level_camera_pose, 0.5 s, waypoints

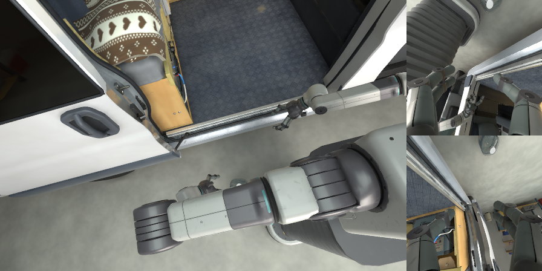R 220 1041 478, -67 73 -14, 4 -15 -99, 70, tips 0 -44 145, 12 43 146, -12 43 146. L -60 1036 162, 58 74 34, -66 18 73, 69, tips 0 44 145, 12 -42 147, -12 -42 147. Camera 1854, -14 92 37, 99 15 0
R555760369433573486504485401070t500500500i500500500m500500500 L485759290558574534434518573069t500500500i500500500m500500500

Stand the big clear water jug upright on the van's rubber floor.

R559781360428569496515510402070 L492781279542577549409530530069
